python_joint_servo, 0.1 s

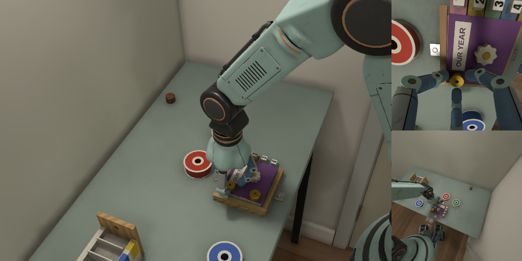R joints 29 8 127 9 36 -167, 299 -174 50, 0 0 -100, -66 75 0, 31, tips 0 -24 147, 21 12 146, -20 11 147. Torso joints 168. Base. Camera 283 425 816, 9 -70 -70, -100 -5 -8
arm.servo_j([0.506, 0.133, 2.218, 0.160, 0.630, -2.922])
arm.gripper.move(0.031)
arm.move_thumb(0.000, -0.024, 0.147)
arm.move_index(0.021, 0.012, 0.146)
arm.move_middle(-0.020, 0.011, 0.147)
torso.move(0.168)
base.move(0.000, 0.000, 0.000)

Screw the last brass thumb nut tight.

arm.servo_j([0.506, 0.131, 2.222, 0.161, 0.629, -2.892])
arm.gripper.move(0.022)
arm.move_thumb(0.000, -0.019, 0.147)
arm.move_index(0.017, 0.010, 0.146)
arm.move_middle(-0.015, 0.008, 0.147)
